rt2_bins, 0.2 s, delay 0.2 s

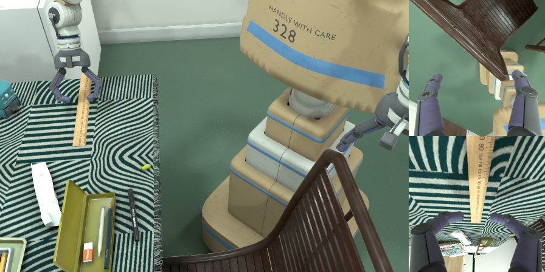R 435 -489 45, 31 33 -89, -73 68 0, 44, tips 0 -30 130, 0 30 131. L 351 280 288, 0 0 -100, 0 -100 0, 126, tips 0 75 146, 0 -74 147. Camera 866 328 815, -52 -44 -73, -64 77 0

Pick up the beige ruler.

0 127 127 123 128 128 128 167 128 128 128 128 128 128 128 128 128 128 128 128 0 128 128 128 128 128 128
